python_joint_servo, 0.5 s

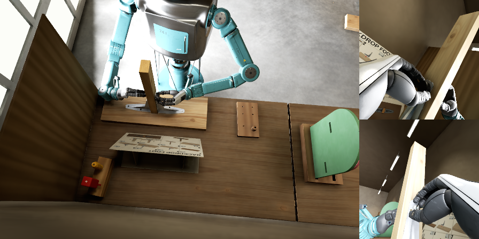R joints 47 11 -25 63 137 -74 -62, 514 -11 224, -32 93 -16, 37 28 89, 18, tips 14 30 125, 21 63 125, 4 63 125. L joints 54 52 -79 112 90 34 36, 501 66 219, 22 -97 3, -88 -22 -43, 22, tips 16 -27 124, 21 -66 125, 4 -62 126. Torso joints 290. Base. Camera 947 321 1294, -32 -10 -94, -33 95 1
right.servo_j([0.823, 0.194, -0.435, 1.098, 2.388, -1.296, -1.079])
right.gripper.move(0.018)
right.move_thumb(0.014, 0.030, 0.125)
right.move_index(0.021, 0.063, 0.125)
right.move_middle(0.004, 0.063, 0.125)
left.servo_j([0.937, 0.901, -1.372, 1.961, 1.564, 0.591, 0.621])
left.gripper.move(0.022)
left.move_thumb(0.016, -0.027, 0.124)
left.move_index(0.021, -0.066, 0.125)
left.move_middle(0.004, -0.062, 0.126)
torso.move(0.290)
base.move(0.000, 0.000, 0.000)

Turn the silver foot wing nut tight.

right.servo_j([0.896, 0.544, -0.823, 1.505, 2.306, -0.713, 0.146])
right.gripper.move(0.017)
right.move_thumb(0.015, 0.031, 0.125)
right.move_index(0.021, 0.063, 0.126)
left.gripper.move(0.007)
left.move_thumb(0.017, -0.043, 0.120)
left.move_index(0.020, -0.055, 0.122)
left.move_middle(0.004, -0.057, 0.124)
